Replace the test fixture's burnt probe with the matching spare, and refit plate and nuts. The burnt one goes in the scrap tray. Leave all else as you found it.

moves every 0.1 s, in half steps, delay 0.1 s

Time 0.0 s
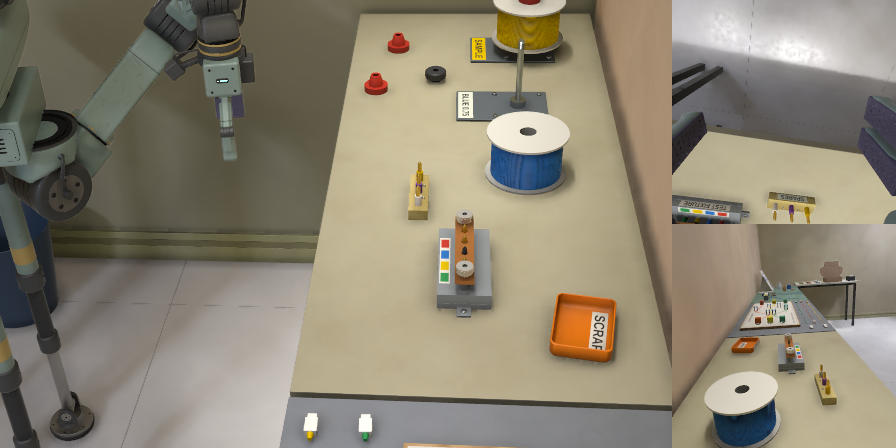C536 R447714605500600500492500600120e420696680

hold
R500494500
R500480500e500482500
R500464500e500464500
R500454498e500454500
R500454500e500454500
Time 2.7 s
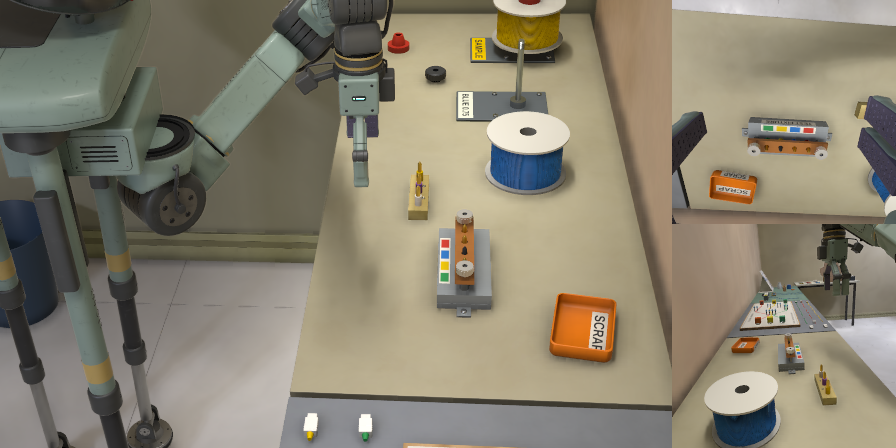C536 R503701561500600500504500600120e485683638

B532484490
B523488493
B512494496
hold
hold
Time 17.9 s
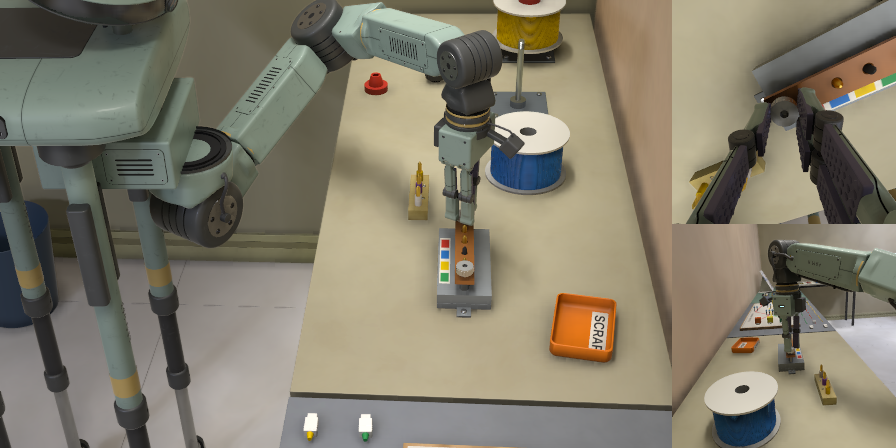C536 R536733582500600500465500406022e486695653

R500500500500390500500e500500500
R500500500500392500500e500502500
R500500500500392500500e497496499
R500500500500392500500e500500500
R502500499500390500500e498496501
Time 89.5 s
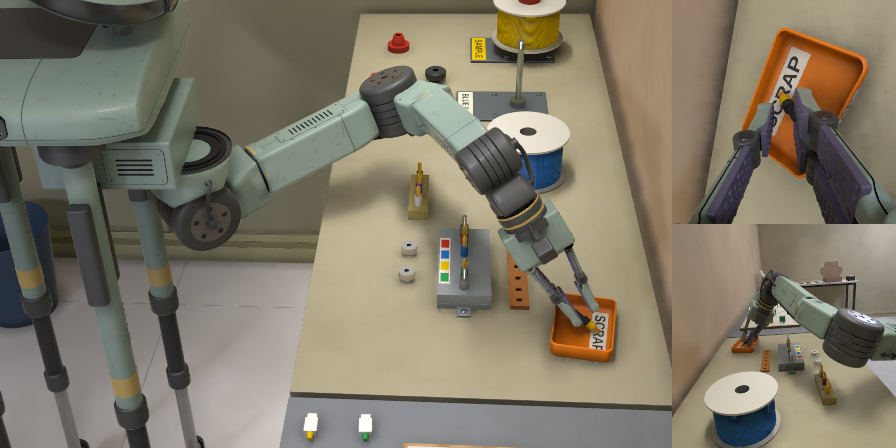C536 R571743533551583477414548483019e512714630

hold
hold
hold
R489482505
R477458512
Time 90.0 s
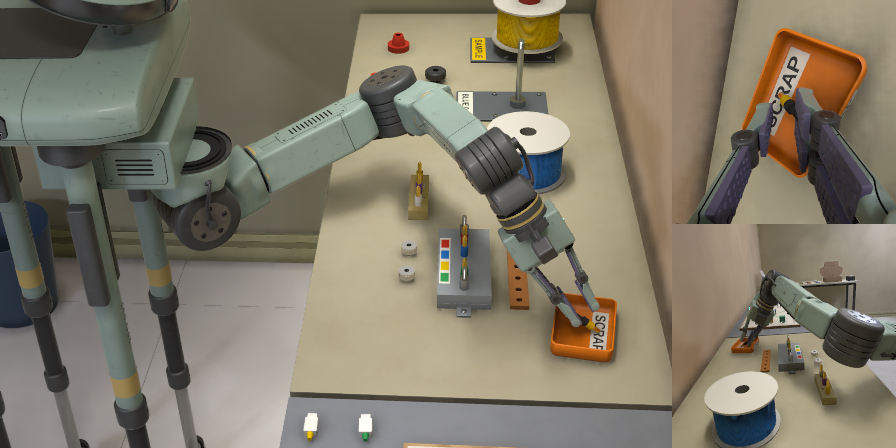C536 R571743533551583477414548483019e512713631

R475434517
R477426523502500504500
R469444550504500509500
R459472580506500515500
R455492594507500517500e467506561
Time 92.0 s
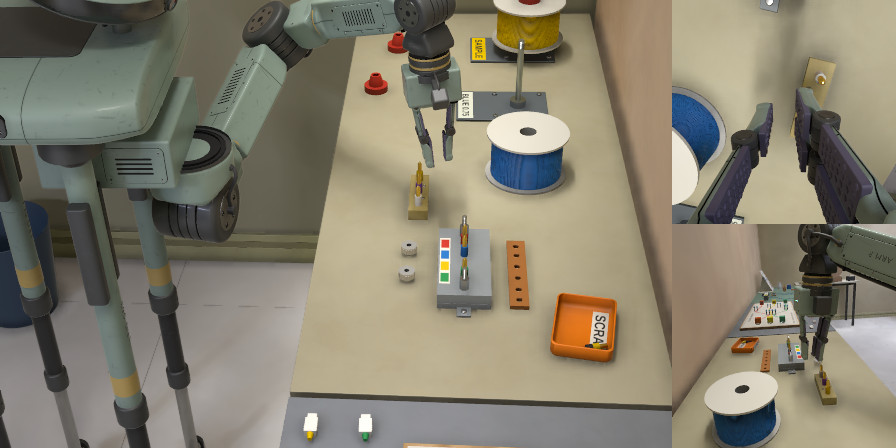C536 R526727618505600498401505489019e457701673

R475526549
R488532524
R497522508
hold
R500500500
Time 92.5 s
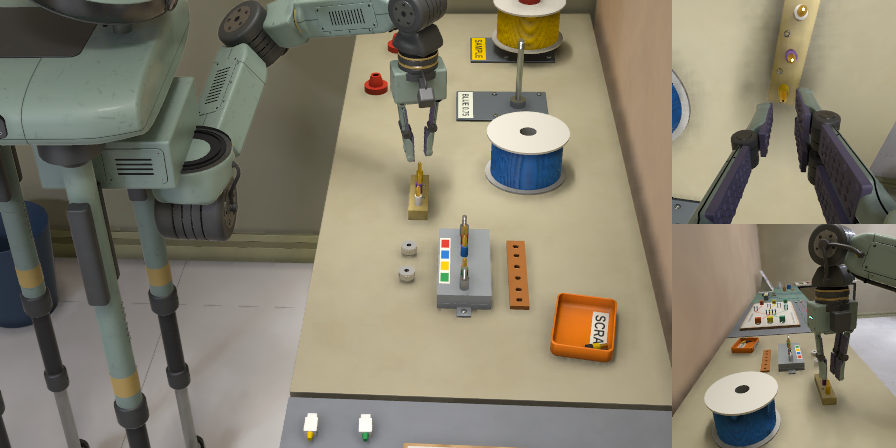C536 R522733627500600500401500489019e452704676

hold
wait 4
R502516499
R502532499
R502532499
R500522500
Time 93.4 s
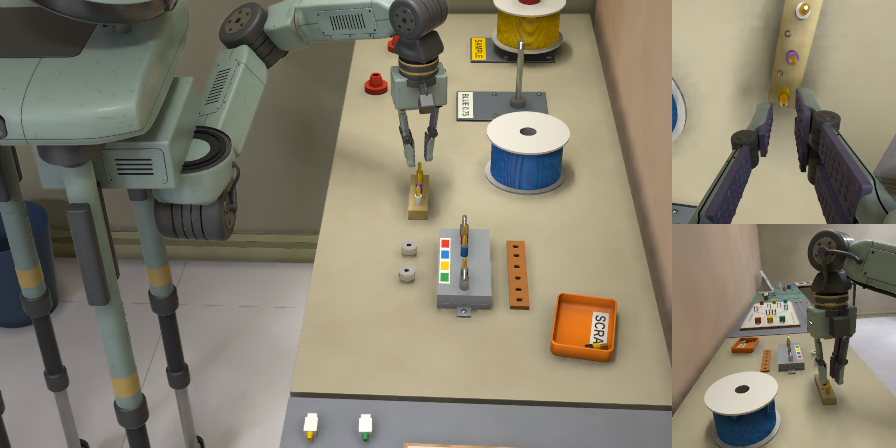C536 R522737626500600500401500489019e452706677

R500514500
hold
hold
R500498500501500502481
hold
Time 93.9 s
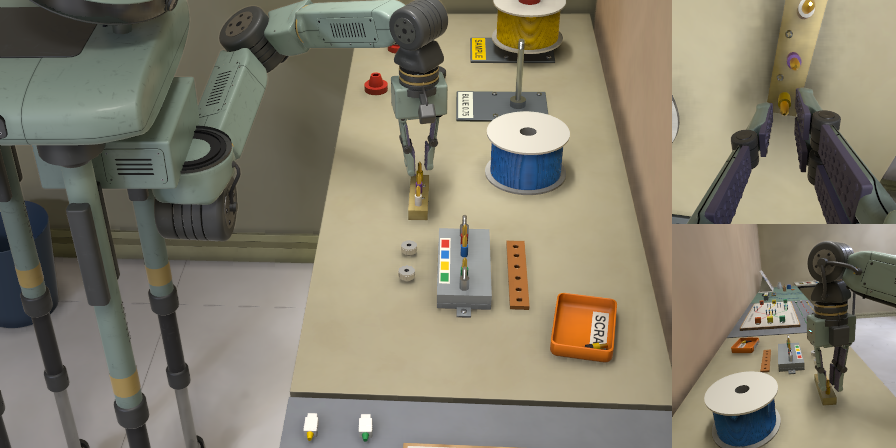C536 R522740626500600500401500489019e452707677

R500500500500500500500
hold
hold
hold
hold
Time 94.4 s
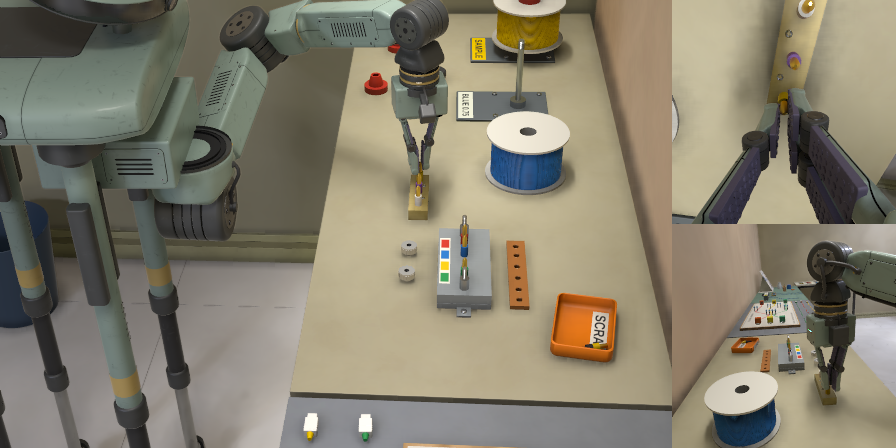C536 R522740626500600500401500489006e452707677

hold
hold
hold
R500480500
R500458500
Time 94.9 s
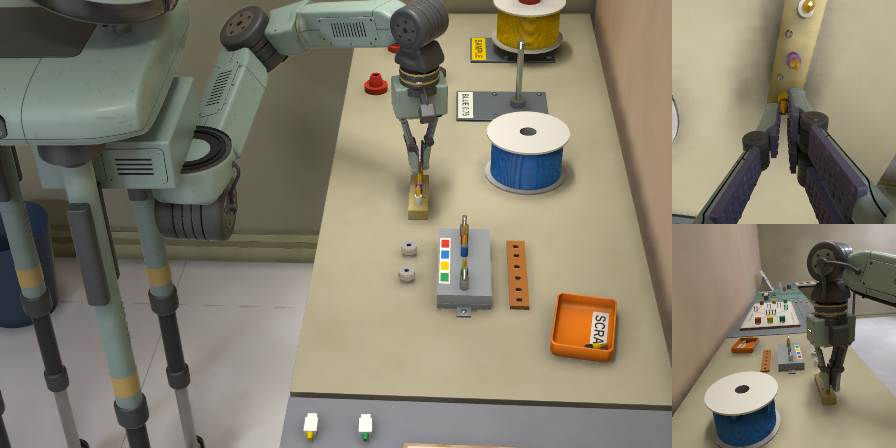C536 R522739627500600500401500489005e453706677

R500432496
R503418486
R510436450
R517468415e556466464
R522490396e569474458
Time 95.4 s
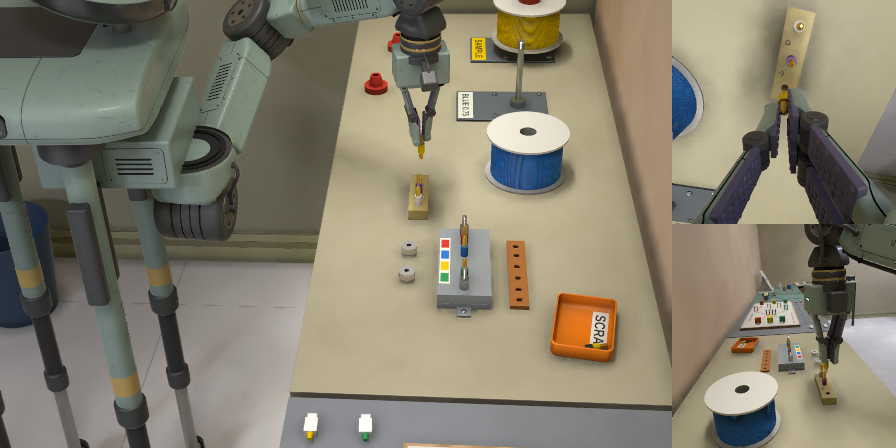C536 R523723619500600500401500489005e460696670

R522496391e578484457
R523500387e577484451
R522502391
R523502389
R522500391e573490435
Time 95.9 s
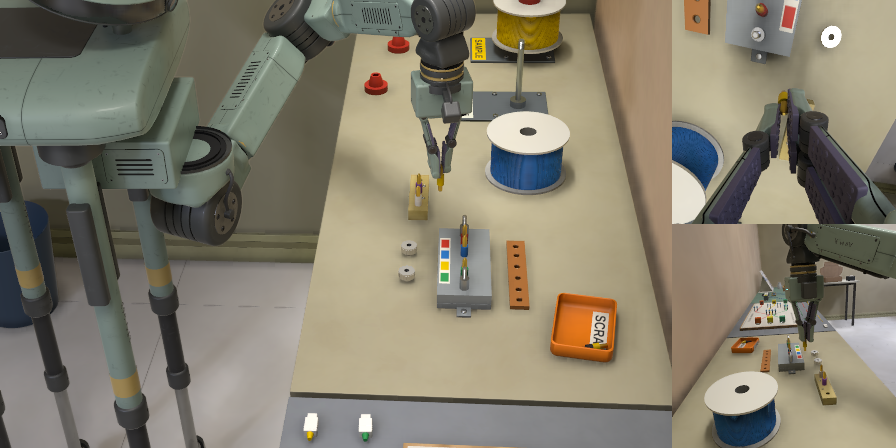C536 R529722590499600501401499489005e479690656

R522500391e580504432
R523506398
R517528420
R509550453
R506554482
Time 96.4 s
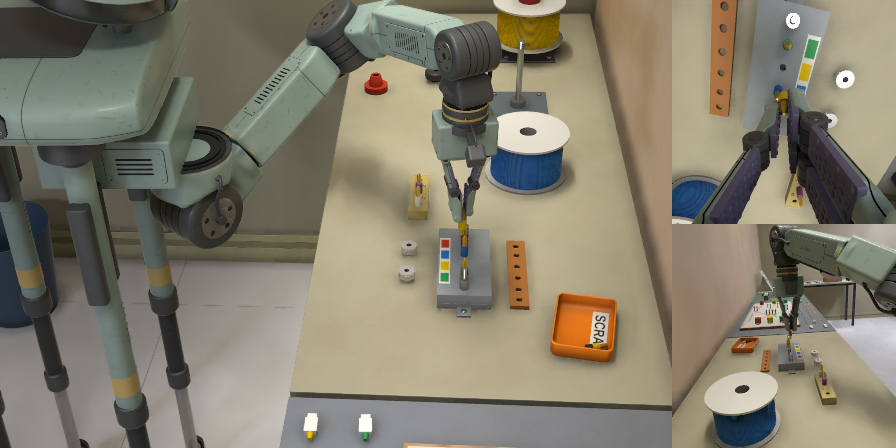C536 R534726565500600501401500489005e494691641

R500544496
R501524502
hold
hold
hold
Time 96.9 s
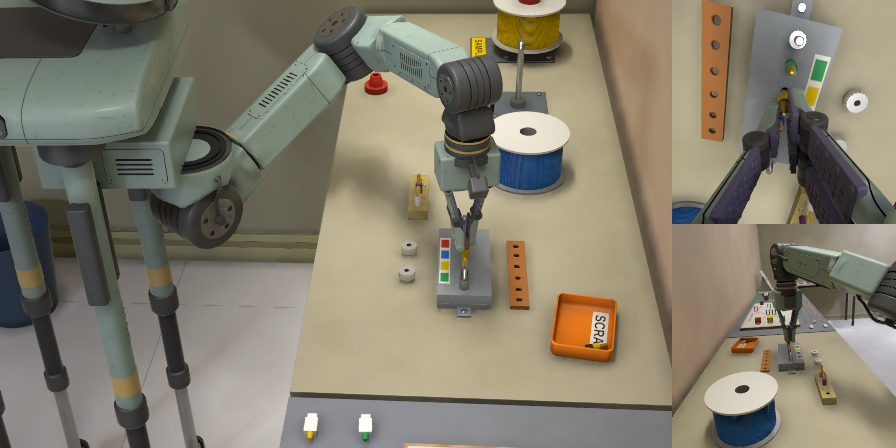C536 R535734564500600500401500489005e495694643

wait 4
R500504500
R499508498
R497510499
R498510501
R501512502
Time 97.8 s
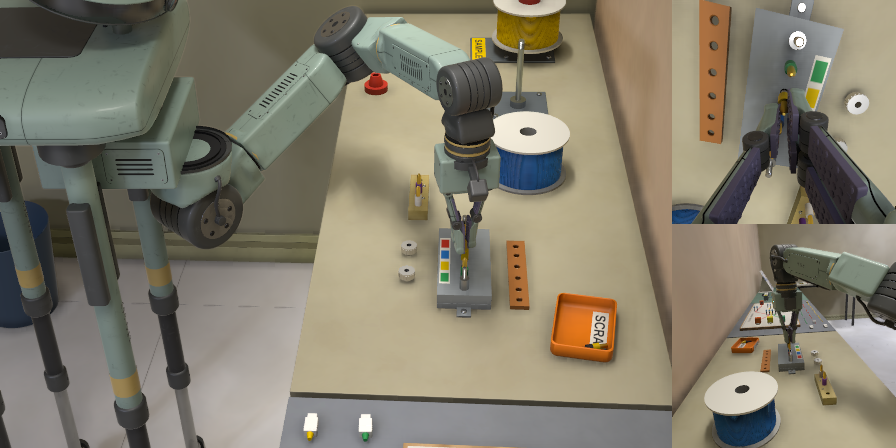C536 R534735564500600500401500489005e495694643

R500516500
R500518500
R500516500
R500514500
R500518500
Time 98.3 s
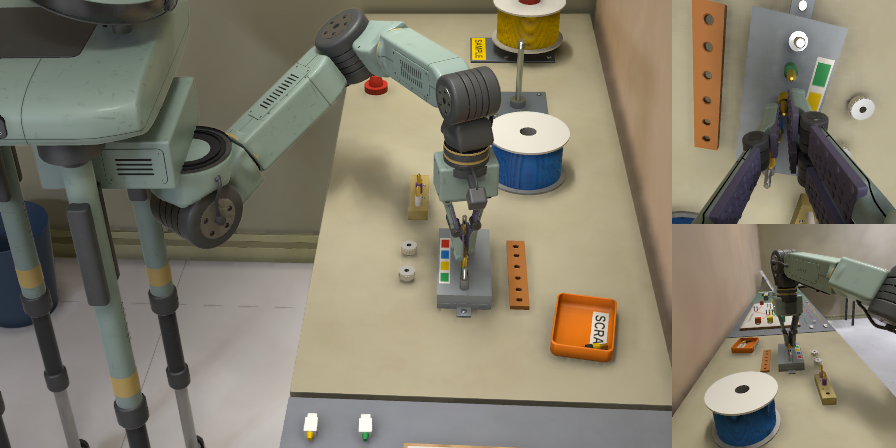C536 R534738564500600500401500489005e496695644

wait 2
R500512500
R500506500
R500502500
R500500500
R500498500
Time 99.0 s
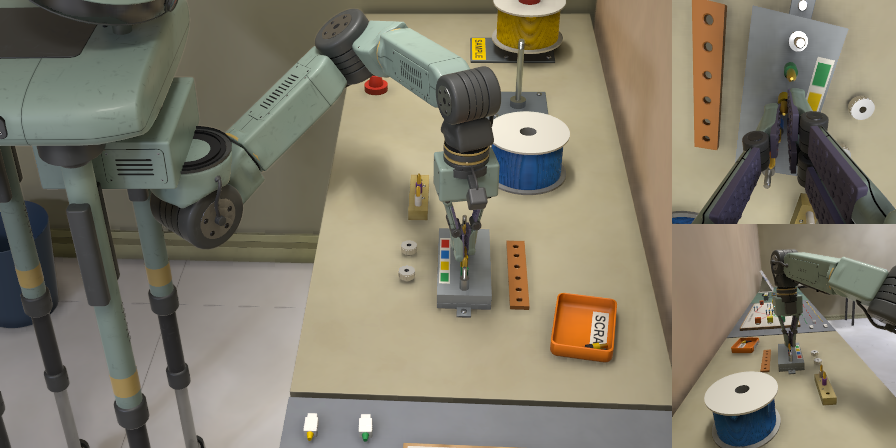C536 R534738564500600500401500489005e496695644

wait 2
R500506500
R500512500
R500510500
R501506502
hold
R500504500500500500513
R500502500
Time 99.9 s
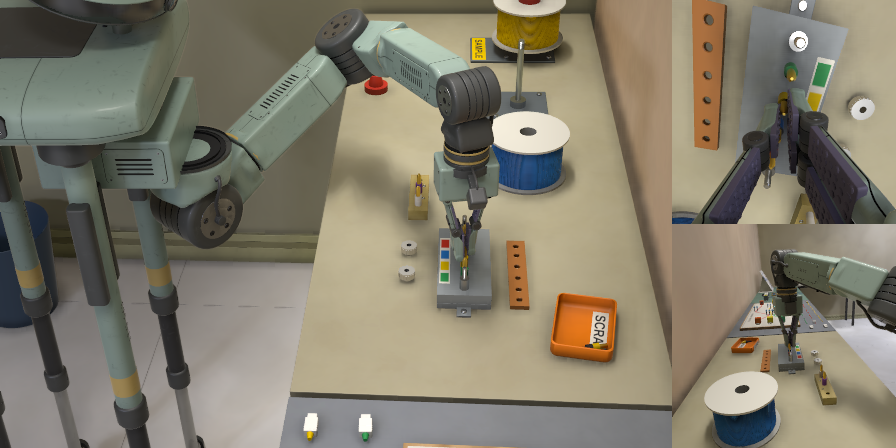C536 R534738564500600500401500489006e496696644

hold
hold
R500496500
R503474501
R511454500500502500520
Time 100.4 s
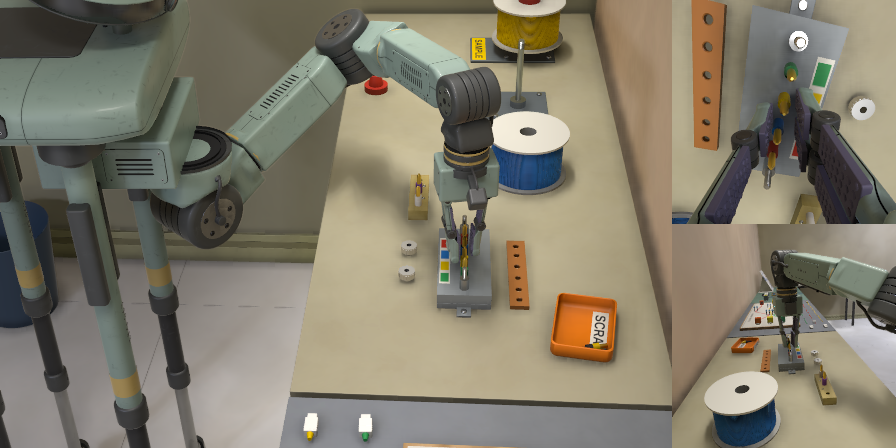C536 R534737564500600500401500489019e495695643

R548462500500508500500
R584484500500512500500
R595516500502516499500
R582538499502518499500
R547548498500520500500
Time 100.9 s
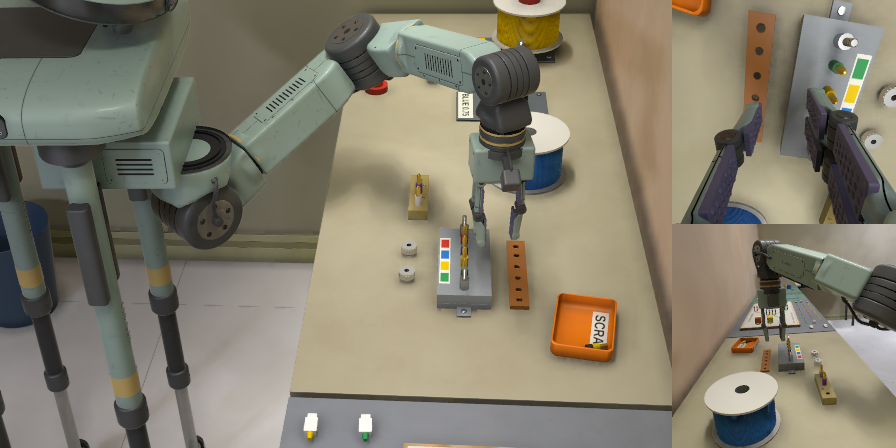C536 R551733564500600500400500499039e503697635

R517546499499518498500
R503528501499512498500
R501510502
hold
hold
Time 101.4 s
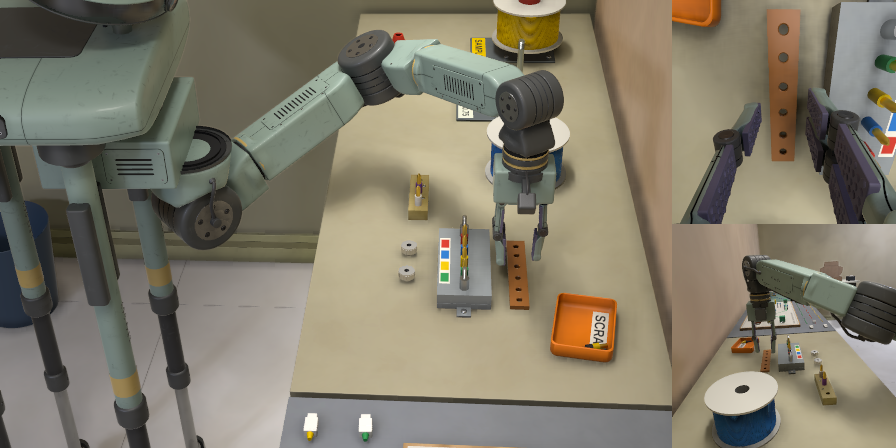C536 R555741564500600500400500509039e504701636

R500516500
R500530500
R500534500
R500528500
R500522500
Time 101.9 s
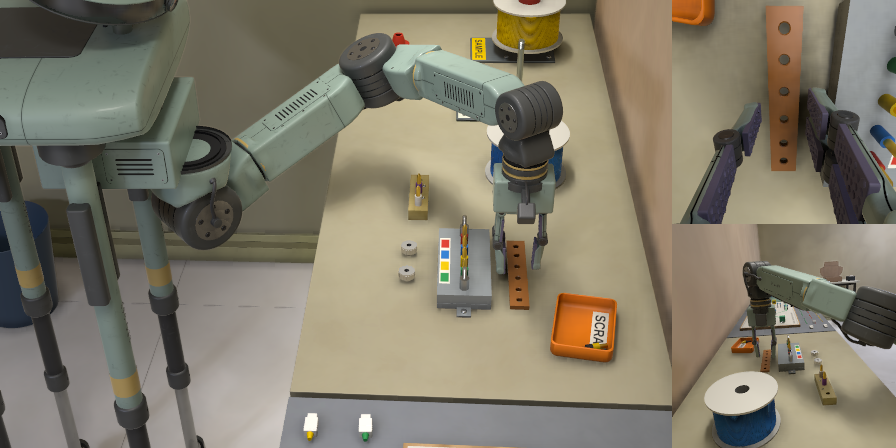C536 R555746564500600500400500509039e505704637

R502516499
R500510500
hold
hold
R500500500500500500482
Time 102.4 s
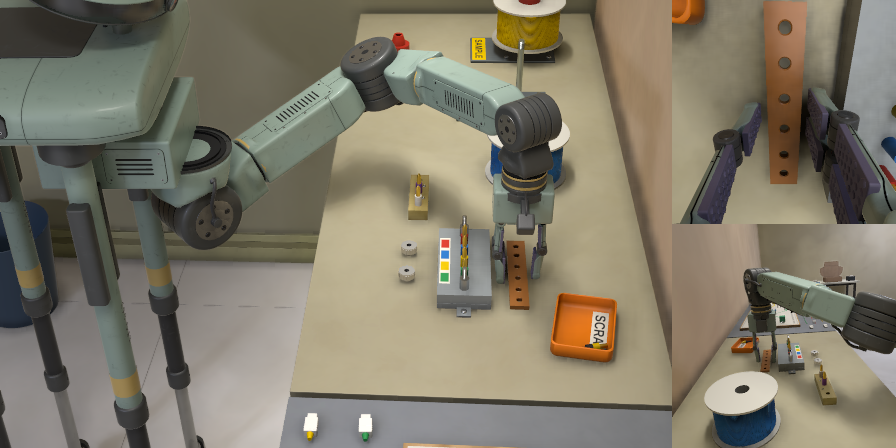C536 R555749564500600500400500509039e505705638

hold
hold
hold
hold
hold
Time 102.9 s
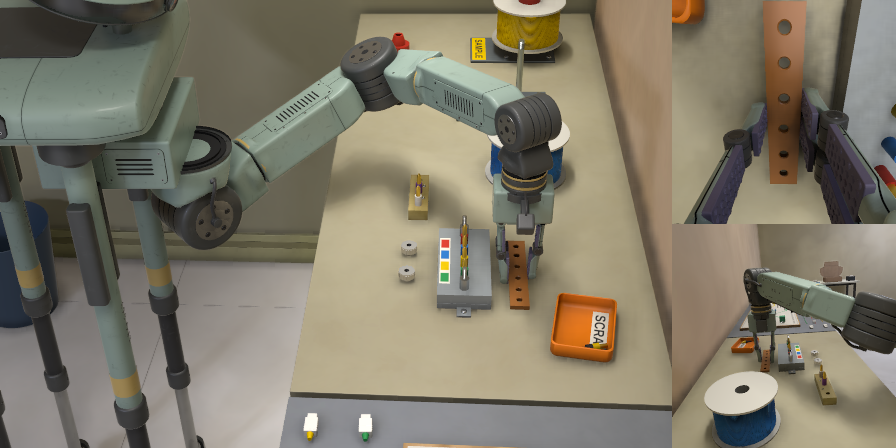C536 R555749564500600500400500509027e505705638

hold
R500500500500500500490
hold
hold
hold
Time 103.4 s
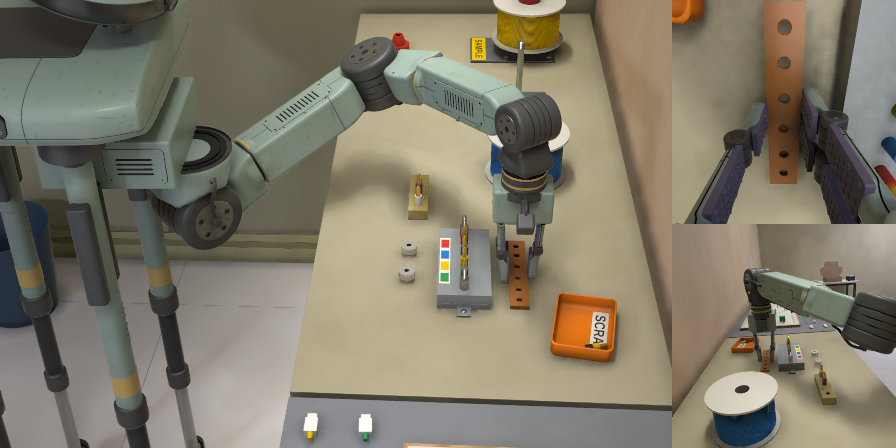C536 R555749564500600500400500509027e505705638

hold
R500476500
R500448500
R491422499
R479414502
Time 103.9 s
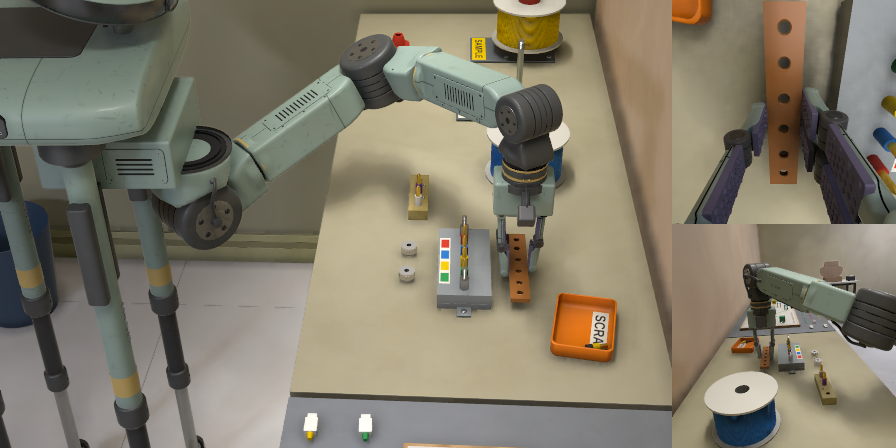C536 R555742564500600500400500509027e504701636

R450436504
R421466507
R421490509
R436498507
R461508505
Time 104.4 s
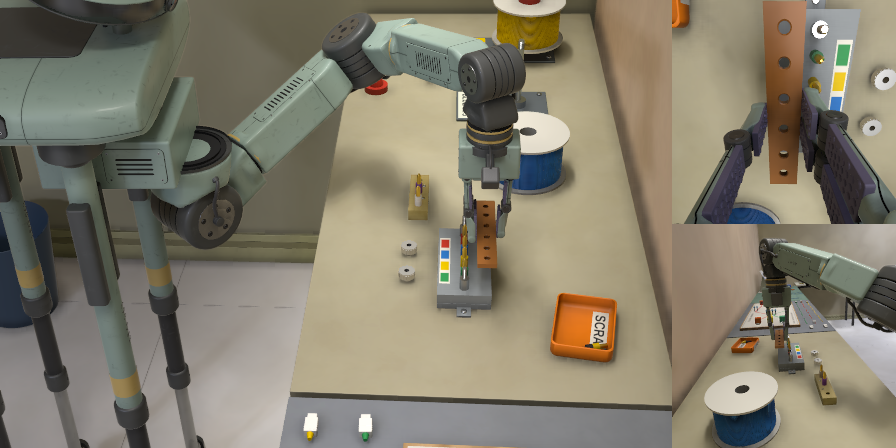C536 R539730565501600500400501509027e497695642

R477514503501500502500
hold
R497504499
hold
hold
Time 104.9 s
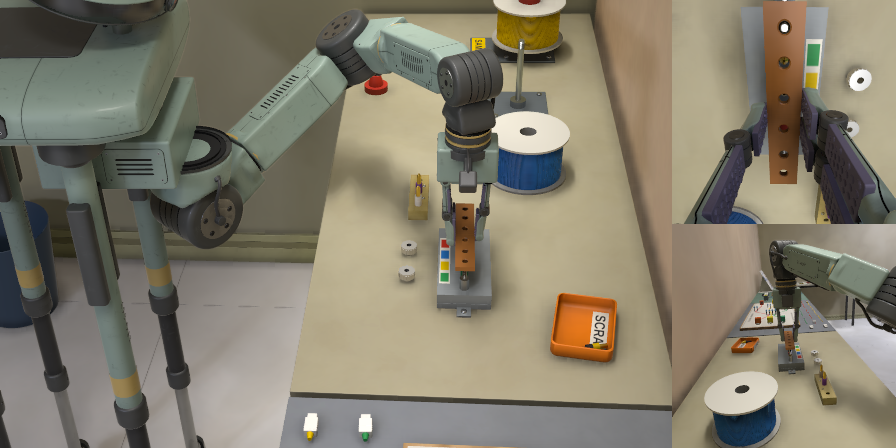C536 R535732566500600500400500509027e496696643

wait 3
R500504500
R501506502
R501508502
R500510500
R500512500
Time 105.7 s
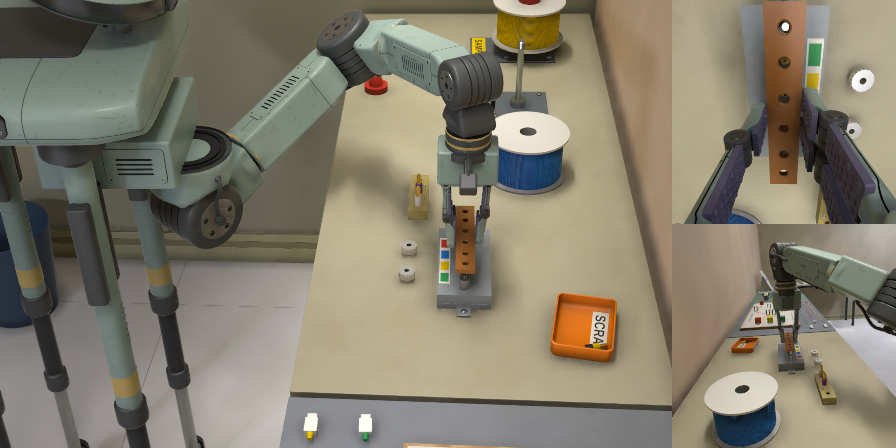C536 R535734566500600500400500509027e496697644

R498514501
R498516501
R500516500
R500512500
R500508500
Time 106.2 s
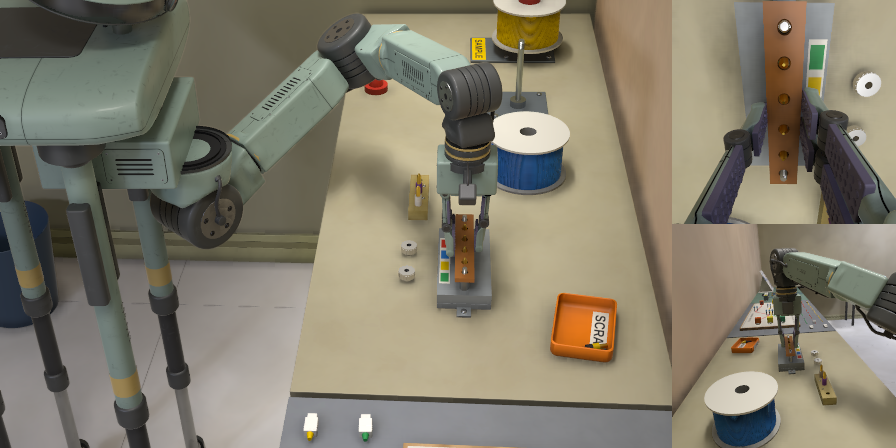C536 R535738566500600500400500509027e496698645

R500504500
hold
hold
R500502500500500500512
hold
hold
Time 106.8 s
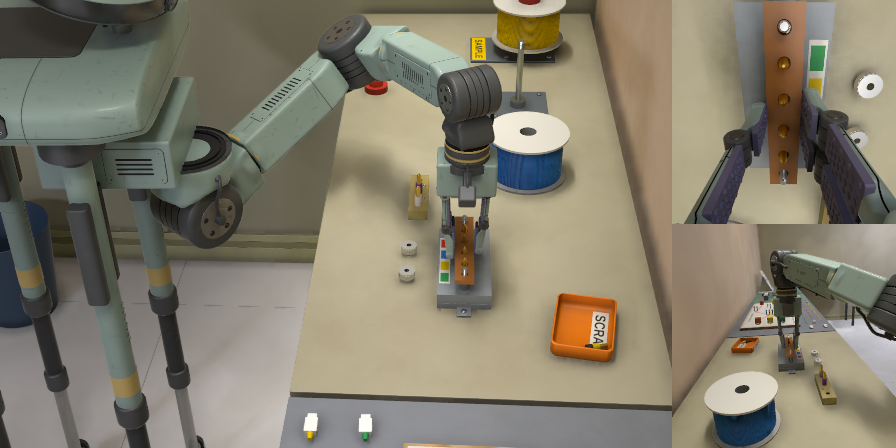C536 R535738566500600500400500509032e496699645

hold
hold
hold
R500494500
R500482500
R500472500
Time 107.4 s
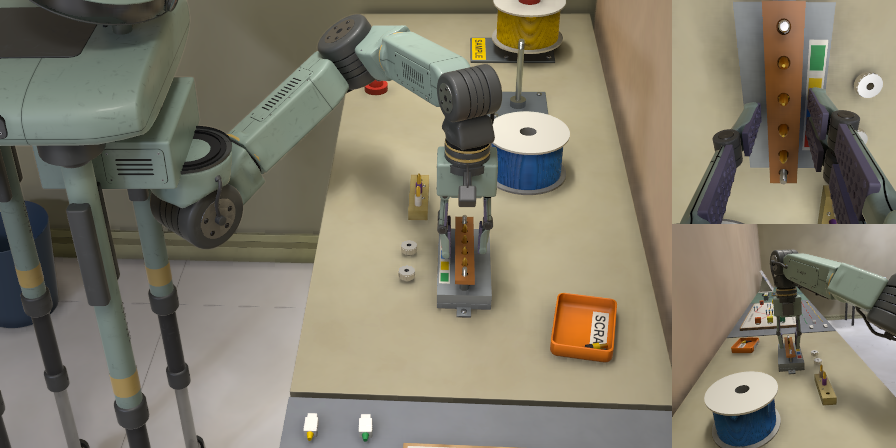C536 R535737566500600500400500509039e496698645

R500468500
R500474500500476500500
R500484500500432500500e491480495
R500494500500398500500e497492497
R500498500500388500500e499496498
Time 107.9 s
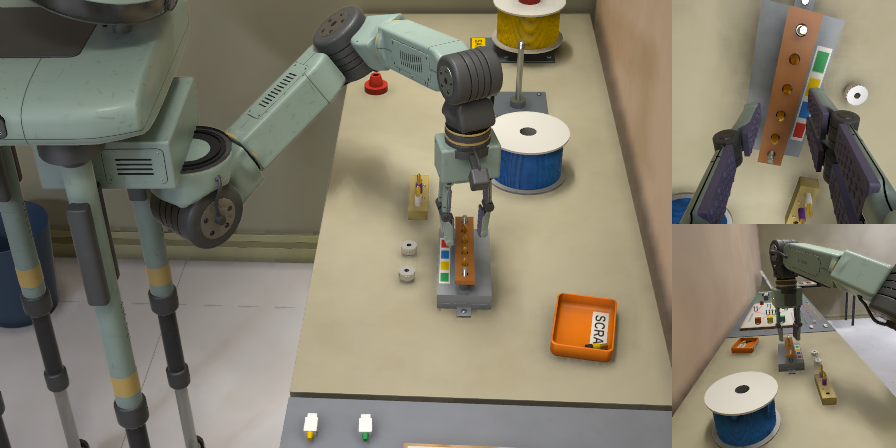C536 R535731566500600500406500467039e495694643

R500496500500388500500e501500497
R500496500500384500500e495492498
R500498500500386500500e497496499
R500496500500386500500e504504500
R496498500500402500500e501502502
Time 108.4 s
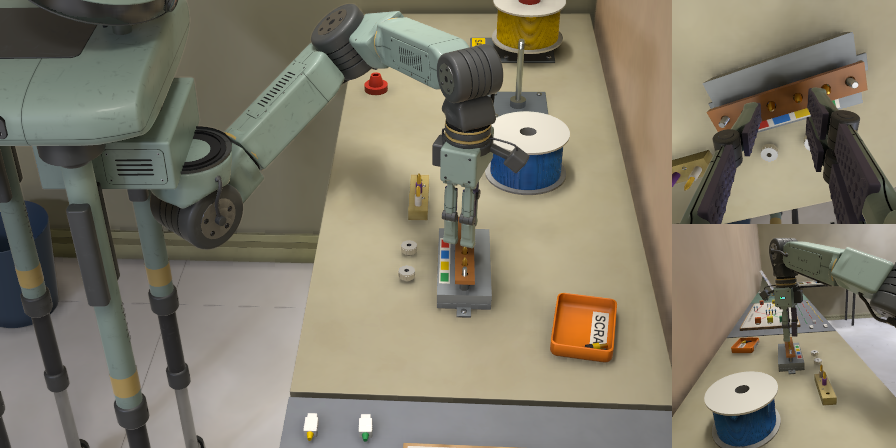C536 R535730566500600500479500402039e495694643

R485500500500432500500
R473500498500456500500e488492507
R464500497500464500500e496506510
R457502496500466500495e496506510
R450502495500466500500e490500513
